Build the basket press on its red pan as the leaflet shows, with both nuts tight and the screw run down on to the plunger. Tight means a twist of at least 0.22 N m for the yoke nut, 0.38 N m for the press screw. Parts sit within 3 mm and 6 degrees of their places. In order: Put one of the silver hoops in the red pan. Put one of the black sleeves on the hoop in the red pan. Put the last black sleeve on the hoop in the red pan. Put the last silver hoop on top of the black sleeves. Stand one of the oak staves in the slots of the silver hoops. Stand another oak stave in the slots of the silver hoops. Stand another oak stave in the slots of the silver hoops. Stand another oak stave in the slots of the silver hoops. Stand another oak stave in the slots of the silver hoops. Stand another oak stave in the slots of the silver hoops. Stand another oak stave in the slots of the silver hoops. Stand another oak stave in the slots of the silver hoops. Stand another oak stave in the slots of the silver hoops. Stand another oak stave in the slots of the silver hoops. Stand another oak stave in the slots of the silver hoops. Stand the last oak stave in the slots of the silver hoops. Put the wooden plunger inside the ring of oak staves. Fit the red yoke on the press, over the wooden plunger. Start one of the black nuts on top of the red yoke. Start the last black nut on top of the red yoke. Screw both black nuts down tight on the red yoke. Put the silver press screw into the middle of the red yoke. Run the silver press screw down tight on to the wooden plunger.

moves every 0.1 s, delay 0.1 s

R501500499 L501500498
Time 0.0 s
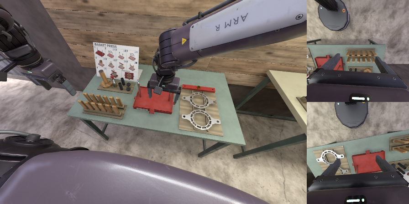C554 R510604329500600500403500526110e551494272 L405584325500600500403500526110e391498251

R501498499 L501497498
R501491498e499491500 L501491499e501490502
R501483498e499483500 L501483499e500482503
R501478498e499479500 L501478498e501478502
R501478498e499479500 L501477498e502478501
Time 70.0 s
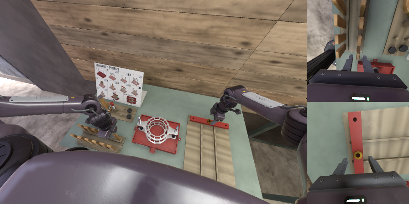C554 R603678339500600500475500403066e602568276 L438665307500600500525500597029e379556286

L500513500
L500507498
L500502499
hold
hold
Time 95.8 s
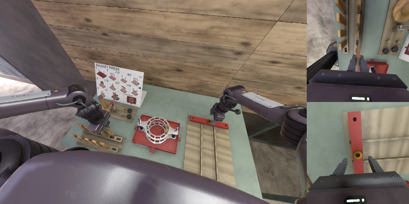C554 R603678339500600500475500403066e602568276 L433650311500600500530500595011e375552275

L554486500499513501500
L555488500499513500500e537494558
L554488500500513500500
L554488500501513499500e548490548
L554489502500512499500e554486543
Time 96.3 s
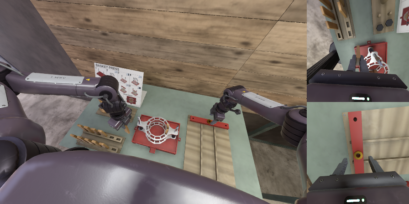C554 R603678339500600500475500403066e601568276 L462642311499600500552501585011e391550302

L553489506500513500500e556481537
L553488510500513500500e557478529
L552488513500513499500e554480521
L551488515500513499500e553477514
L550489517500513499500e550482510
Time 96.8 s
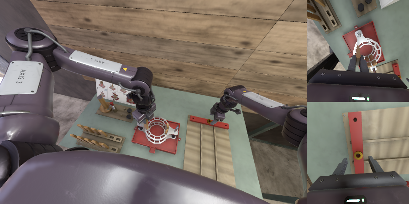C554 R603678339500600500475500403066e601568275 L491636316500600499572501570011e421540320

L547489519500512500500e547489506
L545490518500511500500
L539494515501510499500
L530498512501508499500
L517503507500505499500
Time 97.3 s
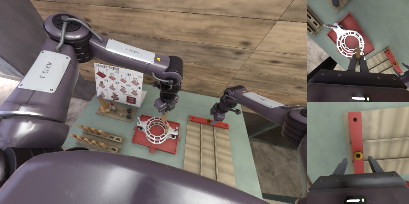C554 R603678338500600500475500403066e601568275 L515631326500600500585501553011e445534323

L507507503
hold
L498502499501500500500
hold
hold
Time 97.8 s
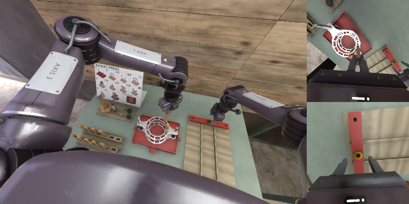C554 R603678338500600500475500403066e602568275 L519632328500600500586500551011e451535323

L499501499
hold
L498501499
L497501499
hold
L499501499
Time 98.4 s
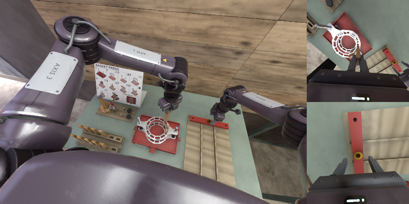C554 R603678338500600500475500403066e601568275 L519633328500600500586500551011e450535323

hold
hold
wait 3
L498505499499500499500
L498511498
L499518498
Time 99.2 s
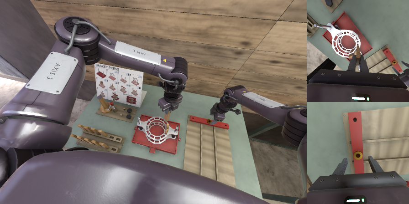C554 R603678339500600500475500403066e601568276 L519633328500600499586500551011e450536324

L500523499
L499524500
L499522499
L499525499e505511501
L498530499e506514501
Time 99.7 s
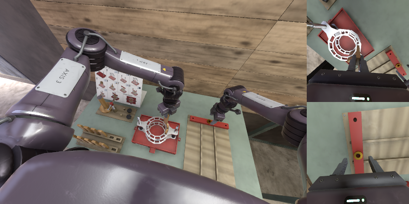C554 R603678338500600500475500403066e601568275 L519645327501600499586500551011e452542324

L499533499e508517501
L499533499
L499528499
L499521499
L498515499
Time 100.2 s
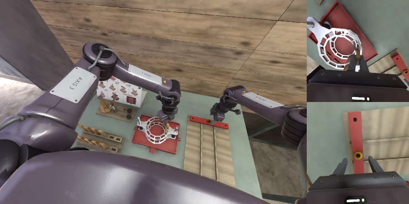C554 R603678338500600500475500403066e601568275 L519662327501600499586500551011e456552324

L498510499
hold
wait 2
L499501499500500500519
hold
hold
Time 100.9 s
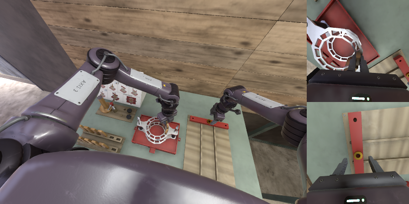C554 R603678338500600500475500403066e601568275 L519666327501600499586500551011e457555324

hold
hold
hold
hold
L499500500
L499496500
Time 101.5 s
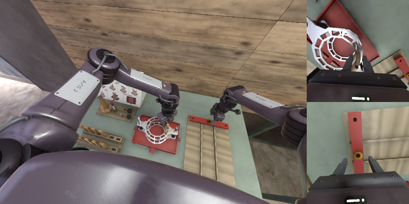C554 R603678338500600500475500403066e601568275 L519666327501600499586500551030e457555324

L499490499
L498481498
L496471498
L487470496500497500500
L471478490500494500500e470481502
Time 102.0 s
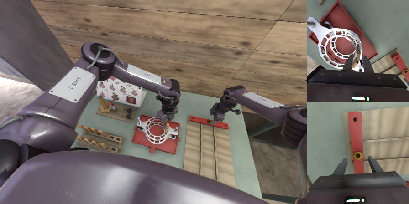C554 R603678338500600500475500403066e601568275 L518658327501600499586499551030e454550324

L458488485500491500500
L451497483500489500500
L447503481500488500500
L446504481500488501500
L447504481500488501500
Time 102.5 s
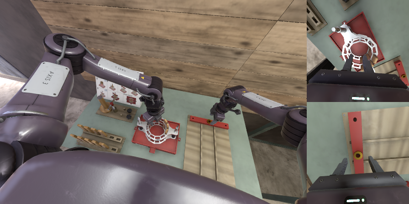C554 R603678338500600500475500403066e601568276 L496652320501600500576499565030e432545324

L448504481500488500500e452499483
L447504481499488500500e449500477
L447504481499488501500e446508470
L448504481500488501500e444515461
L447504481500488501500e445516451
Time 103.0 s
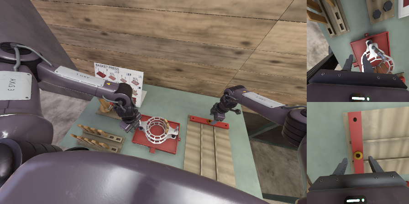C554 R603677338500600500475500403066e602568275 L468652310501600500559500581030e403546312

L448504481500488500500e448512442
L447505480500488500500e454506435
L448504481500488501500
L450503482500488501500
L455505484500490501500
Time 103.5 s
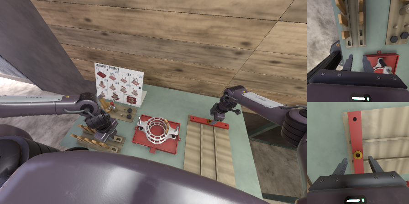C554 R603678339500600500475500403066e602568276 L439655300500600500539500592030e376552279

L463507486500492501500
L475509491500494500500
L487510495500496500500
L496508498
hold
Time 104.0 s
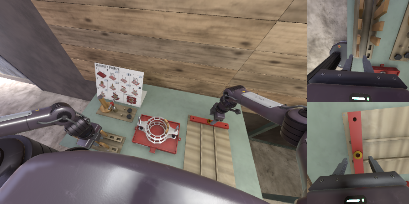C554 R603678339500600500475500403066e602568277 L422658294500600500526500597030e371551256

L500501499
hold
hold
hold
hold
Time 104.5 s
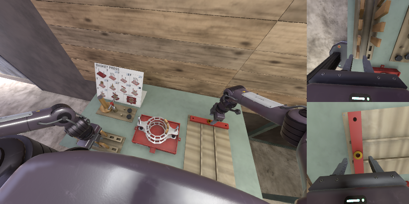C554 R603678339500600500475500403066e602568276 L421659294500600500526500597030e370551256

hold
L501501499
L502501499
L502500498
hold
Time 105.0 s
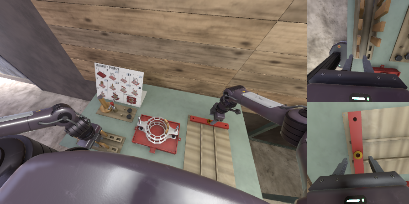C554 R603678339500600500475500403066e602568276 L422659294500600500526500597030e370551256

hold
hold
L501505499
L501510498
L501516498501500500500e502498515
L501521498e503498520
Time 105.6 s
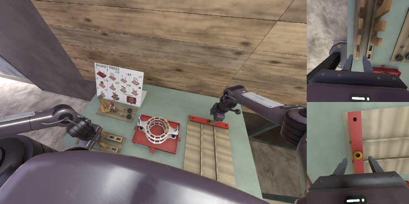C554 R603678339500600500475500403066e602568276 L422661294500600500526500597030e371551258

L501522499
L501519499
L501513499
L500508499
L501504498
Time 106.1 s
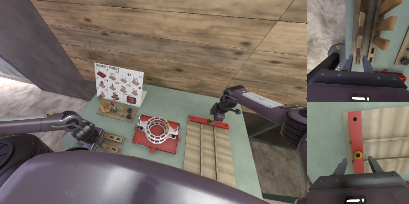C554 R603678339500600500475500403066e602568276 L422671294500600500526500597030e372552267

L500502498
hold
hold
L501500499500500500470
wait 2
L500501499
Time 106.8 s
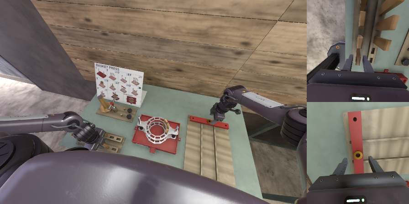C554 R603678339500600500475500403066e602568276 L422672294500600500525500597029e372552268

hold
hold
L500500499
L500495499
L500487499
L501476499
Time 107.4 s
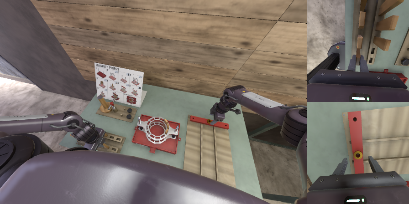C554 R603678339500600500475500403066e602568276 L422671294500600500526500597011e372552267

L504467499
L515465500500497500500
L527468502500493500500
L539476504500490501500
L547483506500489501500
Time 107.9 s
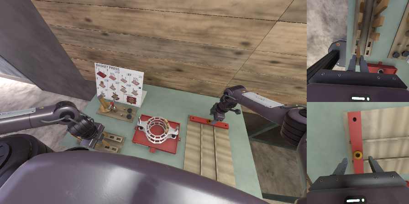C554 R603678339500600500475500403066e602568277 L429654295500600501521499598011e371550262

L550486506499488500500
L551487506500487500500
L551487504500487500500
L551486504500487499500e548496559
L551486504500487499500e554483555
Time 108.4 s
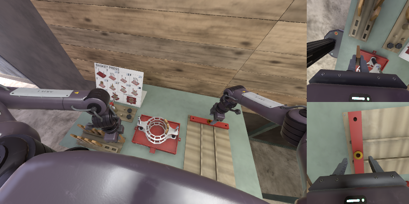C554 R603678339500600500475500403066e602568276 L455645298499600500498500600011e386555296

Re497501502 L551487505500487500500e560474549
L551487505500487500500e564467539
L551487505500487500500e561471528
L550487505500487500500e555476519
L549486505500487499500e552478511
